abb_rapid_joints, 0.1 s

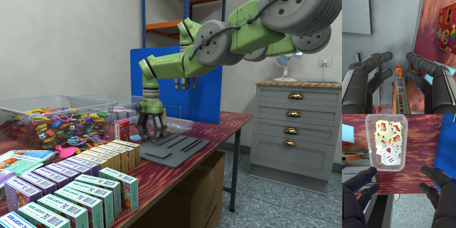R joints 4 2 68 45 117 152 -158, 551 -230 199, 0 1 -100, 1 -100 -1, 78, tips 18 -47 147, 18 47 147, -18 47 147, -18 -47 146. L joints -20 12 48 27 32 -106 -122, 553 32 27, 0 3 -100, 100 7 0, 23, tips 18 20 147, 18 -19 146, -18 -19 147, -18 20 147. Torso joints 664. Base. Camera 98 622 269, 52 -83 -20, -85 -53 1
T_ROB_R: MoveAbsJ [4.1,2.2,67.5,45.0,116.6,152.3,-158.3], vmax, fine, tool0;
T_ROB_R: g_MoveTo 77.7;
T_ROB_R: Set_thumb [18.1,-47.1,146.7];
T_ROB_R: Set_index [18.4,46.6,146.5];
T_ROB_R: Set_middle [-18.4,46.7,146.6];
T_ROB_R: Set_ring [-18.4,-46.8,146.4];
T_ROB_L: MoveAbsJ [-20.0,12.2,48.0,26.5,32.2,-105.7,-122.5], vmax, fine, tool0;
T_ROB_L: g_MoveTo 23.0;
T_ROB_L: Set_thumb [18.4,19.7,146.6];
T_ROB_L: Set_index [18.4,-19.3,146.3];
T_ROB_L: Set_middle [-18.4,-19.4,146.6];
T_ROB_L: Set_ring [-18.4,19.8,147.0];
Set_torso [663.8];
Set_base [0.0,0.0,0.0];

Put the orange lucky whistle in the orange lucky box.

T_ROB_R: g_MoveTo 78.1;
T_ROB_R: Set_thumb [18.1,-47.2,146.7];
T_ROB_R: Set_index [18.4,46.9,146.5];
T_ROB_R: Set_middle [-18.4,46.6,146.6];
T_ROB_R: Set_ring [-18.4,-46.6,146.4];
T_ROB_L: MoveAbsJ [-20.0,12.3,47.3,26.6,31.8,-105.1,-123.5], vmax, fine, tool0;
T_ROB_L: g_MoveTo 23.2;
T_ROB_L: Set_thumb [18.4,19.8,146.6];
T_ROB_L: Set_index [18.4,-19.4,146.3];
T_ROB_L: Set_middle [-18.4,-20.0,146.3];
T_ROB_L: Set_ring [-18.4,19.9,146.9];
Set_base [-0.1,0.0,0.0];
